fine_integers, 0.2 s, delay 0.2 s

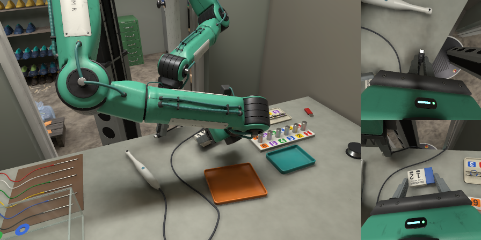R 386 -235 43, -59 41 -70, 58 82 0, 69. L 226 -245 37, -17 -26 -95, -82 57 0, 15. Camera 530 -836 507, -31 78 -55, 94 34 -6
38605,-23527,4320,-7119,-22501,-3038,6908,22636,-24508,3714,13304,-25304,2151,1452

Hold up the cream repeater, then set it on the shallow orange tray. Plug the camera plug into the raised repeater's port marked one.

38395,-27236,7961,-9453,-22671,-3642,5944,25107,-25456,6148,12740,-25450,2243,28
